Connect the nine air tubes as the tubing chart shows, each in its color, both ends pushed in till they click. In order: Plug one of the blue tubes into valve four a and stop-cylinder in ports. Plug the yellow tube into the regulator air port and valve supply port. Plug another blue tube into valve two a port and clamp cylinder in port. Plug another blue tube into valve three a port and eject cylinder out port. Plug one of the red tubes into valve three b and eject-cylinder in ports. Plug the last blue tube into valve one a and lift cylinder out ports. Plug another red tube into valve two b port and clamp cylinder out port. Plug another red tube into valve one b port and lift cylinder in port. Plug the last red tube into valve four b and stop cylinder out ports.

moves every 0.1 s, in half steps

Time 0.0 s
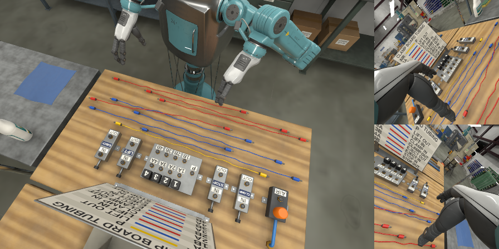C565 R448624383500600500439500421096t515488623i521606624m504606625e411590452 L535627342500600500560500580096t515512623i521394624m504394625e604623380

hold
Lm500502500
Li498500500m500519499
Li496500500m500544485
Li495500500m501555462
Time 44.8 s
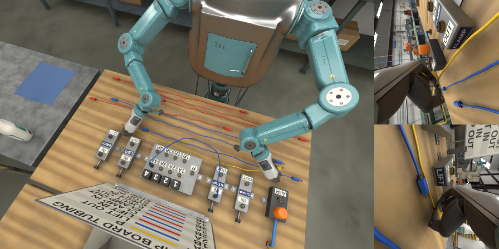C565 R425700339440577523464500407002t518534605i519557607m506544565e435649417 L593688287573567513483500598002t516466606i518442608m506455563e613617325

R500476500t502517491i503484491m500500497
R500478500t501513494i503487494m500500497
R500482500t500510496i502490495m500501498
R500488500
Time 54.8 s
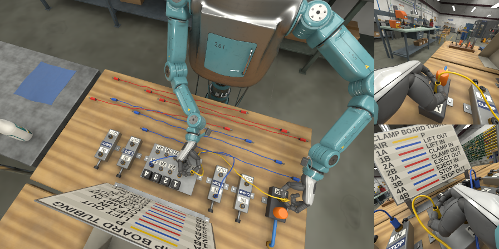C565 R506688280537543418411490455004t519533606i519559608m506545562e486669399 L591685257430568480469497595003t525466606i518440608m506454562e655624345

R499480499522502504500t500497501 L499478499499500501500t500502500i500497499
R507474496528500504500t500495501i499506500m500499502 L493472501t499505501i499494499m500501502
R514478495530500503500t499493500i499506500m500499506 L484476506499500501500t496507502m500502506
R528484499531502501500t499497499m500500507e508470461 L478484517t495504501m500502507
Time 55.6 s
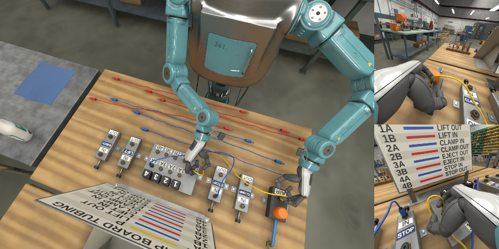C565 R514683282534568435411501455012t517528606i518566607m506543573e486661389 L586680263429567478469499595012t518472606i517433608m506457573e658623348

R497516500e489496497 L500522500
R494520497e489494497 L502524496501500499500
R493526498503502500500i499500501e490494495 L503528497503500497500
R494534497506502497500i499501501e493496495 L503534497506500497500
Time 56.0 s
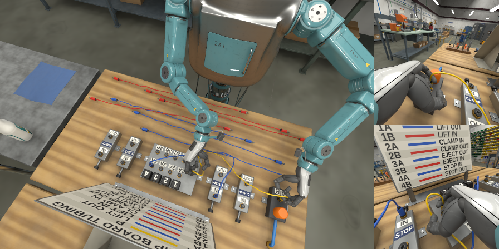C565 R513685282533568434411500455012t517528606i518565608m506543574e483659387 L586682263430568478469500595011t518472606i518435607m506457573e657625347

R494540497m500501501e494498497 L501542499i499499501
R494546497507500499500 L503546500507500499500m500499502
R493546498507500499500 L501550501509500498500
R493546498507502496500i498502501m500501502 L500546500i498498502
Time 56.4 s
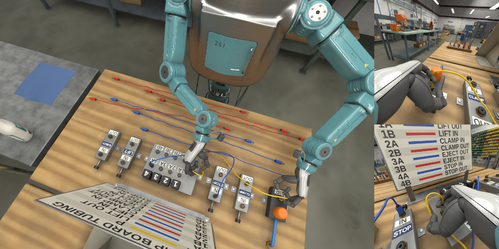C565 R513686282532569435411499455012t517528606i519565607m506543573e483658386 L587684263431569478469500595011t518472606i519435606m507456573e656626347

Rm500501503 L497536500
Li497498503m499500502
Ri497503501
Rm500501503 Li497497503
Li497497503
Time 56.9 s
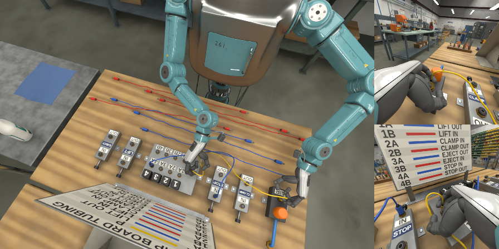C565 R513686282532569435411499455012t517528606i518565607m506543573e483658386 L587684262431569477469500595011t518472606i518435606m506457574e656626347

Ri496503501 Li497496504m500499502
hold
Rm500502503 Li496496504
R493542498 L497534503i496495504
R494528500505500493500i496503501 L496522504507500502500
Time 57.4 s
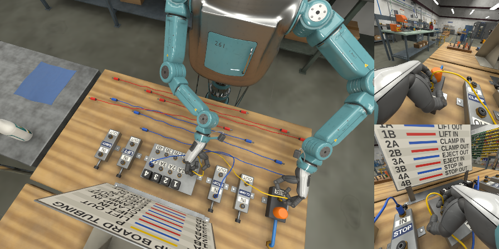C565 R513686282532569435411499455012t517528606i518566607m506543574e483658386 L587684262431569478469500595011t518472606i518435607m506456575e656626347

R496512498502500493500 L496506501506500503500
R490496495499500493500 L496488496504500504500
R482482492i496502501 L501474489501500504500m500501500
R472476490 L507468478i498499500
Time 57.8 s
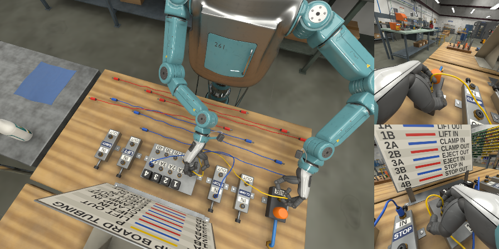C565 R512684281533569435411500455014t517528606i517568609m506545576e482659387 L587681262430568478469498595014t518472606i516430611m506456576e658624347

R470476497497500497500i498499499m500499499 L515474475i500503497m500500499e496472487
R468476515i500497499 L528480483i501503497m500500499
R467470532501500501500e455504519 L543476496499500499500i501503498
R468450545508496509500i500498499m500499499e450492513 L553464511499504490500
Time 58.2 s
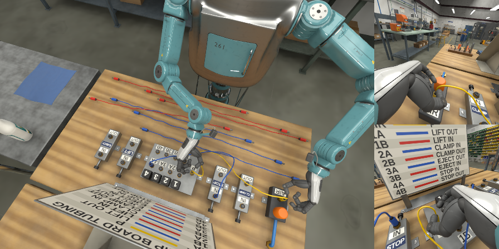C565 R505678284533568435411501455013t517527606i517567608m506544575e475659389 L592676258430568478469499595012t518472606i517433608m506456575e659618347

R469434547516492518500m500500499e450478499 L553456519501506480500
R470424538526486528500 L540458520500510465500
R464430532534482537500 L526470522499514452500
R450452540536480543500 L521482526500516446500
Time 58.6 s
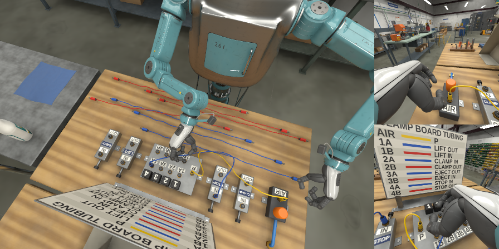C565 R498664293524583450416492447012t517528606i517566608m506544574e466652386 L602668263446582482476506597012t518472606i518434608m506457575e664609351

R435476554536480543500 L524492532501516445500
R425492560536480543500 L525498534501516445500
R422498563538480541500e438464515 L525502531500516446500
R422500563538482541500e440464520 L521512526500516446500
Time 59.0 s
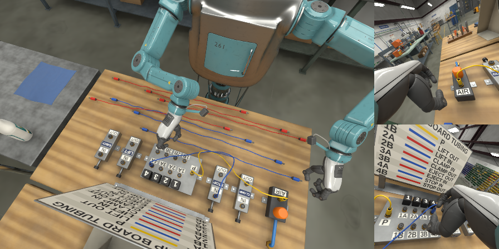C565 R482662307501597476429484432012t517528606i517566608m506544574e454644387 L609667270481597486492513599012t518472606i518434608m506457575e666607352

R423502562535482541500e445468523 L519520524500516443500
R429514559535480541500e452476525 L512532519500516443500
R434528555538480541500e461480525 L508538515500516446500
R440544550538482541500e469488523 L508542512500516446500
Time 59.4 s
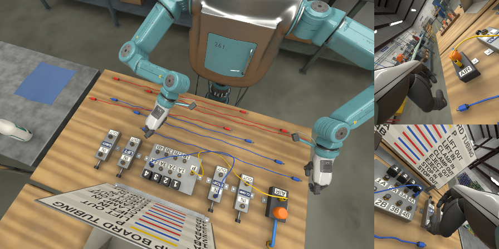C565 R466664320473596499445484418012t517528606i517566608m506544574e443639392 L613673274519597485509513599012t518472606i518434608m506457575e662607348

R446560544535482541500 L508544512500516446500e461510463
R451572542535482541500 L506546513500514446500e458512463
R453578540535482541500 L507544510500514446500e456514464
R454584539534482540500 L508550512500516446500
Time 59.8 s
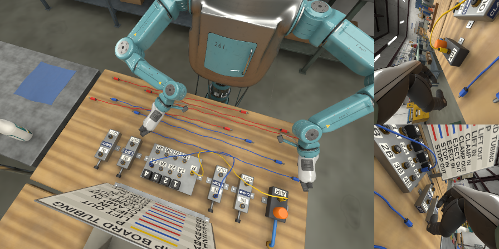C565 R453678330444581517460492409012t517528606i517566608m506544574e440639397 L616682276554582481524507597012t518472606i518434608m506457575e654610340

R460582534531484534500 L508552512499514452500
R475568520520490522500 L505550509500508470500
R491550508 L503544503501504486500
R501526501501498501500 L500528500
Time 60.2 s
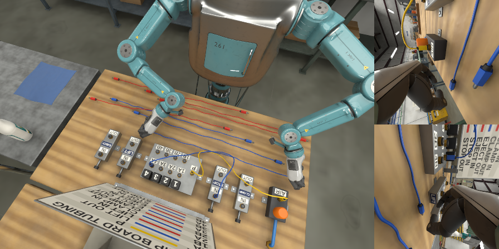C565 R447692335429567524468500405012t517528606i517566608m506544574e440643399 L618691277571567476532500595012t518472606i518434608m506457575e647615336

R500510500 L500510500500500500500
R500502500
hold
R501502499 L500504500
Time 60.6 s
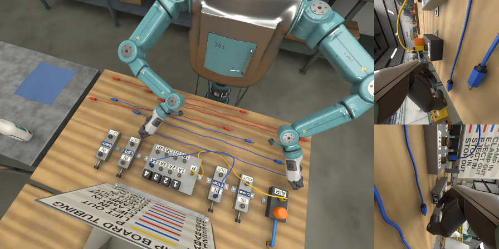C565 R447693335429567523469500405012t517528606i517566608m506544574e441643399 L618693277571567476532500595012t518472606i518434608m506457575e646616336

R501514499 L500516500
R501528501 L499528501501500501500
R501534501 L499534501
R503532500499500499500 L501534501e487512495
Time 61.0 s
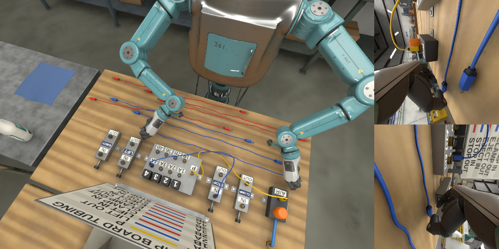C565 R447697335429567523469500405012t517528606i517566608m506544574e442645400 L618698278570567477532500595012t518472606i518434608m506457575e645619335

R500528500 L501528501
R500522500 L500520500
R500512500 L499512501
hold
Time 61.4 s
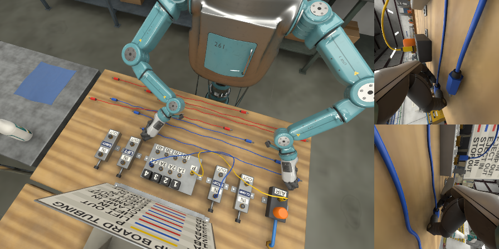C565 R447701335430567523468499405012t517528606i517566608m506544574e443647400 L618701278570567476531500595012t517472606i517434608m506457575e643620335

L500506500t500500501
hold
Rt501503500i500497500 Lt500498501i500503500
R500504500t501505500i501495500 L500504500t501496500i501505500
R500502500
Ri501495500 Lt501496500i501505500
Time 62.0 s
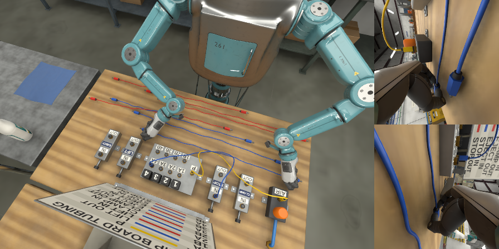C565 R447701335430567523469499405007t517532606i518563608m506544574e443647400 L618701277570567476531501595007t517469606i518437608m506457575e643620335

Ri500495500 Li501505500
Rt500501500i500495500 Li500505500
Rt500499500i500499500 Lt501500500i500501500
Rt501501499i501498498m500500499 Lt501500498i501503498m500500499
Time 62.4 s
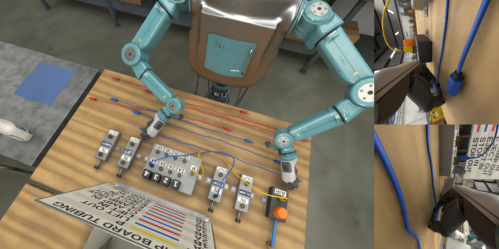C565 R447701335430567523469499405005t517532606i518560608m506544574e443647400 L618701277570567476532501595004t517467606i518439608m506457575e643620335

Rt501505498i501495497m500500497 Lt501496497i501506497m500500497
Rt501507497i501493497 Lt501494497i501508496
Rm500500497 Lm500500497
Rt501508497i501492497m500500497 Lt501493497i502508497m500500497
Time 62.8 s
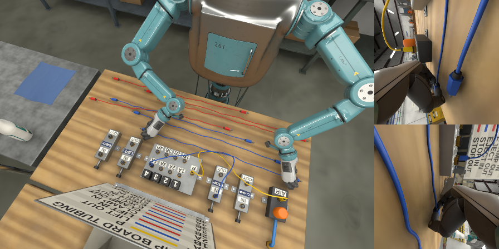C565 R447701335430567523469499405004t517533606i518560607m506544571e443647400 L618701278570567476532500595003t517467605i518440607m506457571e643620335

Rm500500497 Lm500500497
R500502500t502511495i502489495m500500497 L501502501t501490496i502511495m500500497
R500496500t503518490i504482490m500500497 L501498501t502482490i503518489m500500497
R500488500t504523486i505479486m500500497e496490496 L501490501t503478487i504521486m500500497
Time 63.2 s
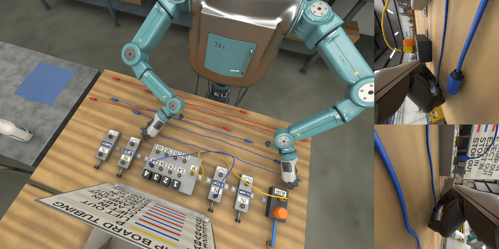C565 R448701335430567523469500405003t518533606i518558608m506544567e443647400 L618701278570567477532500595002t518466606i519442607m506456567e643620335

R500480500t503521487i505480487m500500497e493486495 L501480501t503480488i504518488m500500497
R500476500t501518489i503484490m500500497 L500476500t502482490i503516491m500500497
R500480503t500514492i502487493m500500497 L500478500t501486493i502512494m500500497
R499482501t500512494i502490495 L500482500t500489494i502510495
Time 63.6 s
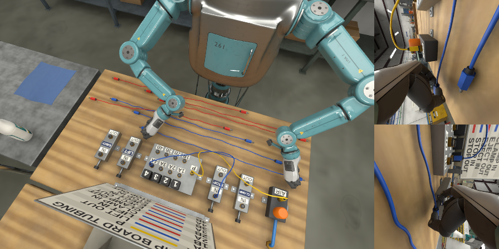C565 R448696335430567523469500405001t518535606i525557608m507544563e442644400 L618696278570567477532500595002t518466607i518442608m506456563e645618335

R499490499t500511494m500501498 L500490500m500499498
Rm500501499 Lm500498499
hold
R500500500
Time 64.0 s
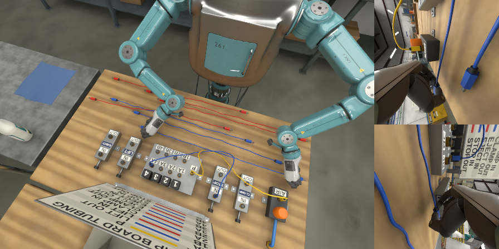C565 R447696335430567523469500405002t517534606i519558608m507545562e441644400 L618696278570567477532500595003t518466607i519442608m506455562e645617336

hold
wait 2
R508476490489508491500 L489476494501496513500
R515452478478516482500 L475452487500492527500
R520432468469520477500 L464430484500490538500
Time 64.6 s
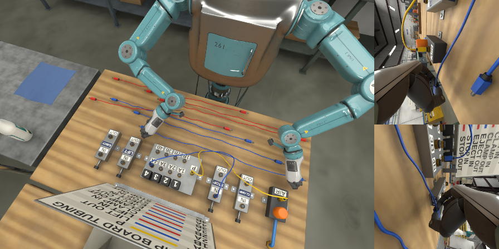C565 R449691333435573521463495407002t517534606i519558608m506545562e441643399 L615691277564574479529503596003t518466607i519442608m506454562e647615336

R523426463464522473500 L457422482501488545500e522462510
R523420463462526470500 L454414479501486548500e519462509
R524420462462526470500t503511494i501489494m500500501 L454416479501486548500e517468509
R524422462460526471500 L453422481501486548500
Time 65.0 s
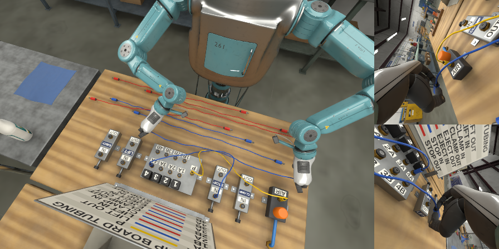C565 R455675325455589509445480419003t517534606i519558608m506545562e442641396 L605674273538591484517510598003t518466607i519442608m506454562e652608339

R527430459460524471500e515492475 L447430478501488548500
R531444453460526471500e523494471 L440446473501486548500
R537458445462526470500 L431462468499486550500
R543476434462524470500t502514492i503488492 L422480465499486550500t500487493i502511494
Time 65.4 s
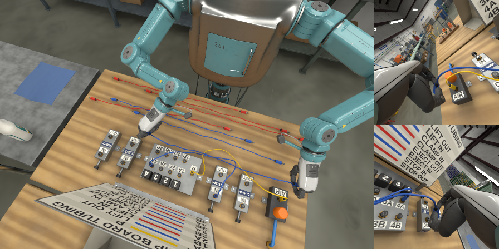C565 R462663314476596488426474438003t519534607i518558608m506545563e447640390 L591663268505599486503514599003t518466607i519442608m506454562e651605338

R547492427460524471500t501517491i503485491 L415492463501488548500t501485491i503513492m500500501
R549500426460526471500t502519489i503483489 L413500463501488548500t501483489i503515490
R550502425460526471500t502520487i501481487 L411502462499486547500t502480488i504517489
R550506427460524471500t503522485i503479485 L413504463498486548500t502478486i504519487e452526476
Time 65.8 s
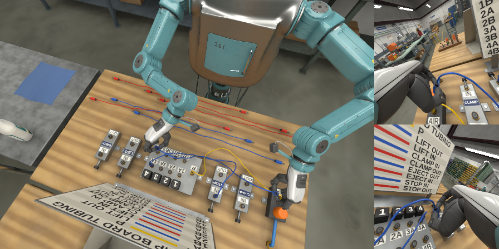C565 R473661297492593464411477461002t518534607i519558608m506545563e460644383 L571662260472595486489511599003t518466607i518442608m506454563e642610333

R549514432460524471500t503524484i504479484 L414508465499486550500t503476484i505521485e453530481
R538532444460524471500i505479484 L429528470499486550500e462542488
R529552457460526471500 L447552478499486547500
R520574474462524473500e535538517 L468574486499488544500
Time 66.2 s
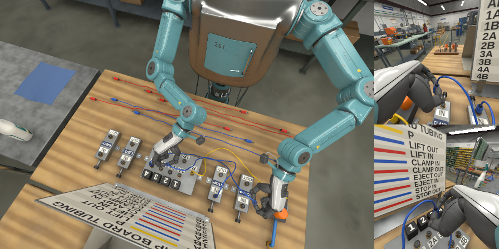C565 R482668284502580440402490483002t519534607i518558608m506545563e472648380 L555667253442580481475505597003t518466607i518442608m506454563e634618330

R513584485466522474500e529538523 L480584493500490538500
R506574495478514485500t503522485i505480486e520530519 L493570498499494523500
R501552499490506492500t502519488i504483489m500501499e514518512 L497548500
R499526499t500516491i503485491m500501498e504506507 L501522499t502480486i504519488m500500499
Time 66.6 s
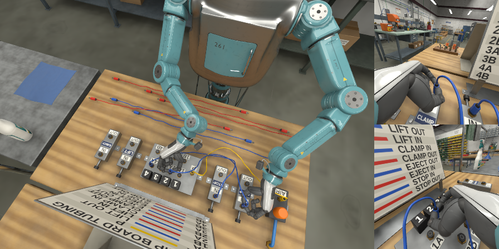C565 R484682281504568427400500495003t519534607i518558608m506545563e477654383 L552680252430568478471500596002t518466607i518442608m506454563e631630332

R499510501t499512493i502488493 Lt501484489i503515491m500500498
Rm500499500 Lt501488492i502512493
Lt501489493i502510494
Lm500500501
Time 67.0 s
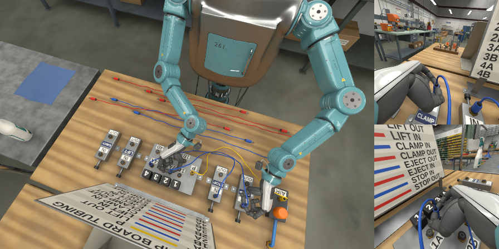C565 R484683281504568427400500495003t518534607i518558608m506545561e477655384 L552681252430568478471500596003t517466607i518442608m506454561e631630332

hold
hold
hold
R496502501498500504500 L501502499503500497500
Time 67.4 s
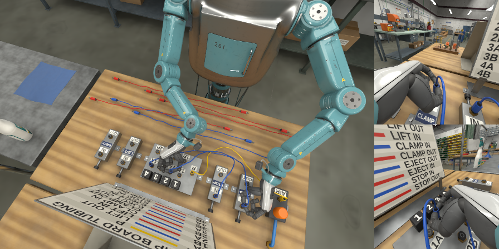C565 R484683281504568427400500495003t518534607i518558608m506545562e477655384 L552681252430568478471500596003t517466606i520442608m506454562e631630332

R493504504497500506500 L503504494503500494500
R491506505497500506500 L503504494503500492500
R491504502 L503504494503500492500
R496504501499500501500
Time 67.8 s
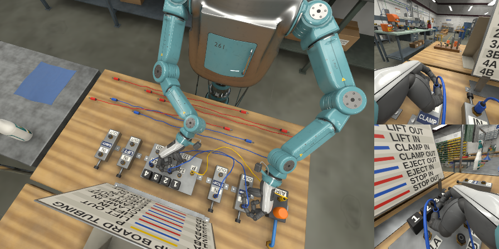C565 R482684282502567426400497495003t518534607i518558608m506545562e476655385 L552682251434572480471499596003t517466606i520442608m506454562e629628331

R499502501
hold
hold
R500504500 L500504500500500497500
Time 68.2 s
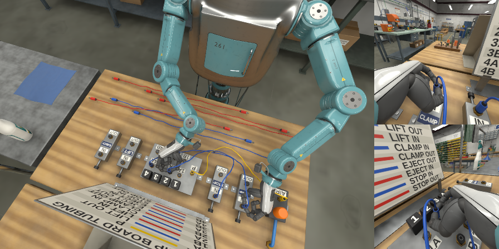C565 R482684282501567425400496495003t518534607i518558608m506545562e476656385 L553683251434572480471499596003t517466606i520442608m506454562e629628331

R500510500 L501508499
R500512500 L501512499
R500512500 L500512500
R500512500 L500512503
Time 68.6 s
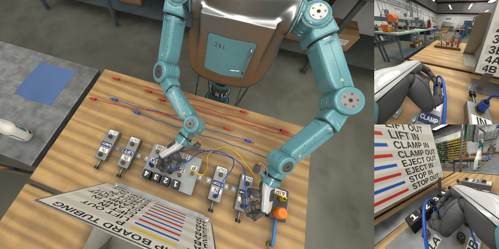C565 R482686282501566425400496495003t518534607i518558608m506545562e477656385 L553684251435573480471500596003t517466606i520442608m506454562e628629331

R499514501501500499500t501514493i502487493m500500501 L501514501501500499500
R499518501t501516491i503485491 L500518500t502487493i501512493
R499520501t502518490i502483489 L500520500t502485491i502515491
R497520500503500500500t502521487i501481487 L501520501t502482490i503517489
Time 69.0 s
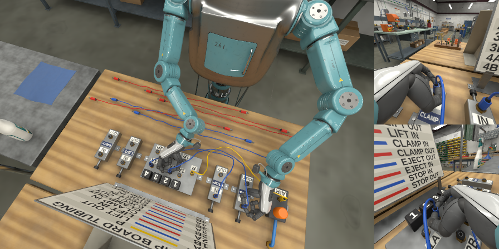C565 R482687283502567425400497495002t518534607i520558608m506545562e477656386 L553686251435573480471500596003t518466606i518441608m506454562e627630331

R497518500t502523486i503479485 L501518501501500499500t502480488i504519487
Rt502525484i505477483 Lt502478486i505521485
R500512500 Lt502477485i505522484
hold
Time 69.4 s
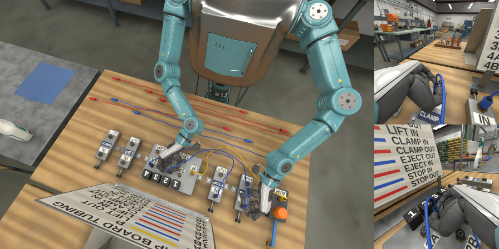C565 R482688282502567426400496494002t519534607i519558608m506545563e477657386 L553687251435574480471500596002t519466606i519441608m506454562e627631331

hold
R500508500t502522486i505479485m500500501 Lt501488494i502512493
R500504500t500512494i502490492m500499505 L500508503t500501500i500501500
R500502500500500500500t499499499i500503498m500498508 L500506503i500499500
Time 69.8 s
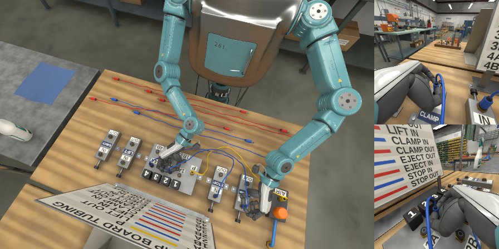C565 R482688283502567426400497494002t519534607i518558608m506544564e477657386 L553687251435574480471500596003t519466606i518441608m506454562e627630331

R500500500t498494500i499508499m500500506 L500504503t500502500i500498500
R500490500500500497500t498492500i499509500m500500504 L500494500500500503500t500503501i500498500
R499478499t499493501m500500502 L499484501500500506500t500503500i500497500
R503474492502500496500t500498500i500502500m500500504 L494480503498500507500t499505501i499494500m500501504
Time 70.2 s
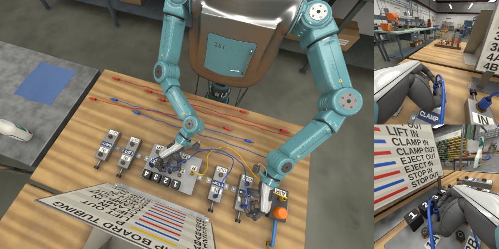C565 R482686282503567426400498494013t517527606i517567607m506543571e476656386 L553686251434573481471499596007t519469606i518438608m506454562e628630332

R510478488502500496500 L488482505498498507500t499503500i499495499m500501506
R525484486500500494500t500501500i500499500 L481486515500500508500t499502500m500500506
R533490489e521486484 L480490526500500508500m500500506
R533496494500500497500e519490488 L485496528m500501505
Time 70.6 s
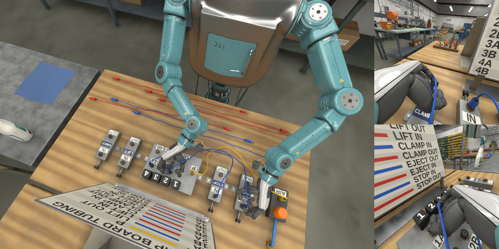C565 R486683280505568426400501494013t517527606i517566607m507544574e479654383 L549683254430569480470498595012t518472606i517433608m506455569e630631333

R526502498e516496494 L490502522m500501504
R513512502e510502499 L497512511i500501500m500500502
R499518501e503504500 L500518503m500500502
R493522501503500500500 L501526499501500499500i500502500m500500502
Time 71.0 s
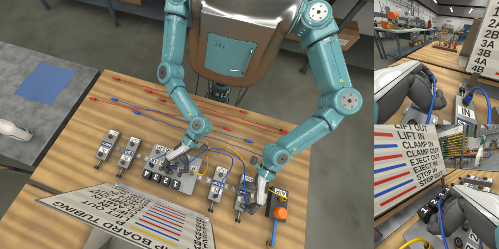C565 R489684280505567426400501494012t517527607i518566607m507544574e482654382 L548683257430568479470499595012t518472606i518433608m506456573e630633333

R493530501 L503534497504500499500m500500502
R494536500506502497500 L503542500506500497500m500500502
R496542498i499501501m499500501 L503550500507500496500m500500503
R494548497506500495500 L503554500
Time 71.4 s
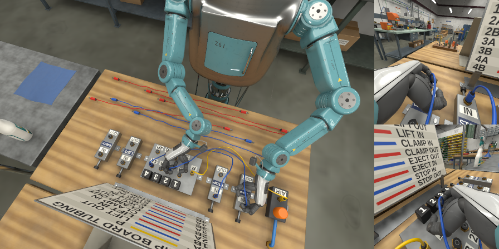C565 R489685280504568427400500495012t517527607i519565607m506543573e482653382 L549684256431569479471500596011t518472606i519435607m506457574e629633333

R493552498506500495500m500500502e497504500 L503556503510498499500i498500501e490510501
R494546500i498503502e496502501 L503556503
Re498506504 Li498499502
Rm500501503 Li497499502
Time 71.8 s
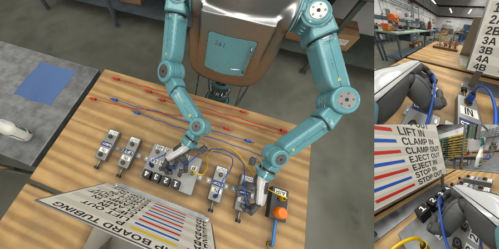C565 R488686280504569428400499494011t517528607i519565607m506543573e482652381 L549685256431569478470500595011t518472606i519435607m506457574e628633333

Ri497503502 L503556503
R496542498i497504502 L503554503i497498502m500499502
R496530498502502493500 L501542504510500502500
R497512497499502493500i496503502 L501528504508500503500i496498502
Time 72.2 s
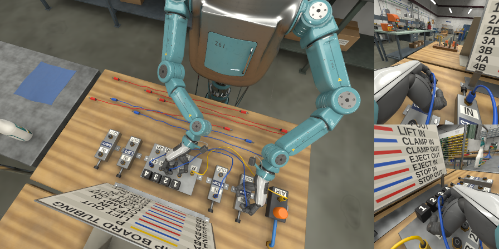C565 R489686280504569428400499494012t517528607i518566608m506544575e482652381 L549684256431570479471500596011t518472606i518434607m506457575e628633333

R493496498497502494500 L501510499507500505500i496498502
R486480499496500496500i496503501 L503494494505500506500i496498502
R474474502i497502500m500500501 L508486482i497498502
R470476506i498500499m500500499 L514482474i497499501
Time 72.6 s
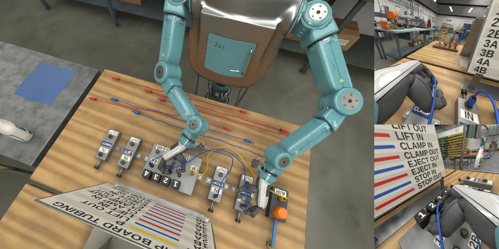C565 R485682280505568427400501494014t517527607i517569609m506544576e478653382 L549682254430569480471498596013t518472606i517432610m506456576e630631333

R474478521i500498499 L525478480i498501499m500500499
R483472540500500500500i500497499 L536476492500500500500i500502498
R489458553508496506500i500498499e454506523 L551464505499500496500
R492446553518490514500e453492511 L557452515499502490500i500501499
